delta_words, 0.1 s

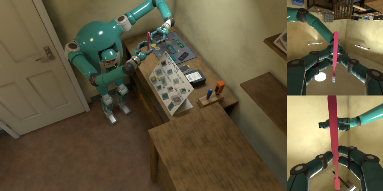R -1 943 1071, 49 -2 87, -87 -1 49, 7, tips 0 -12 145, 12 12 146, -12 12 146. L 46 994 1159, -50 1 -87, 87 1 -50, 22, tips 0 20 146, 12 -19 147, -12 -19 147. Base. Camera 2275, -2 82 58, 100 3 0

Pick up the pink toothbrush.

R left 26 down 8 near 12 tipaway 1 cw 1 tipleft 9 close 7t500525486i500480490m500480490 L right 0t500500500i500500500m500500500
